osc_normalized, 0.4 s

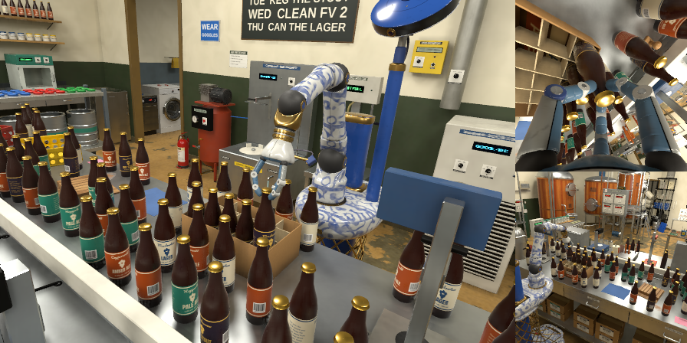R 568 37 273, 35 2 -94, 94 1 35, 22, tips 0 -17 145, 15 8 146, -20 12 146. Base. Camera 1250 480 632, -77 -54 -34, -59 80 5

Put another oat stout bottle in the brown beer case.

[-0.003, -0.001, -0.259, 0.000, 0.000, 0.000, 0.91, 0.000, -0.007, 0.007, 0.000, 0.000, 0.000, 0.000, 0.000, 0.000, 0.000, 0.000, 0.000]
